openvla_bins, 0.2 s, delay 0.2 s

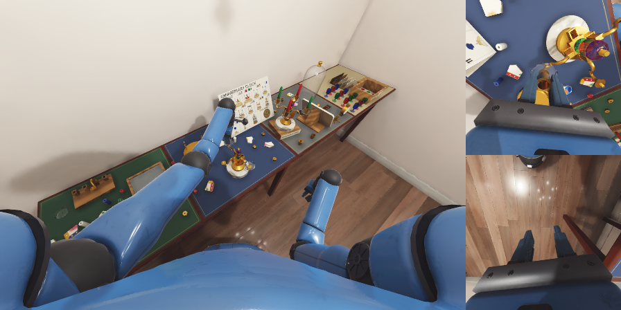R 402 224 820, 0 58 81, -76 -53 38, 41. L -26 -86 872, 1 58 81, -17 80 -58, 26. Base. Head -1 54. Camera 1622, 0 -58 -81

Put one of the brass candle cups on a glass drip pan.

128 128 128 128 128 128 112 129 128 129 128 178 197 58 128 128 128 128 128
